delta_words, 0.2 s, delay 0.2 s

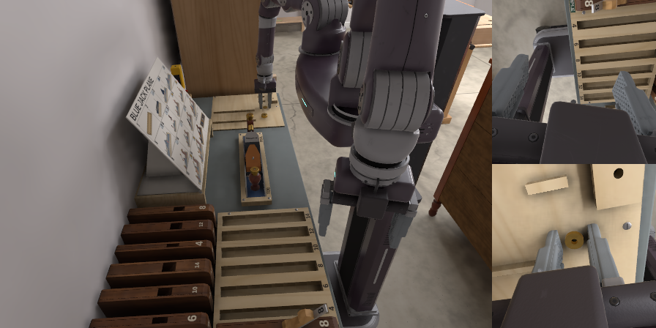R 57 704 1331, 0 100 0, 100 0 4, 30. L 156 393 322, 0 100 1, -97 -1 25, 94. Base. Camera 716, -3 62 79, 100 5 0

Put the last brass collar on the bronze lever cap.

R up 1 close 4 L right 0 B500500500
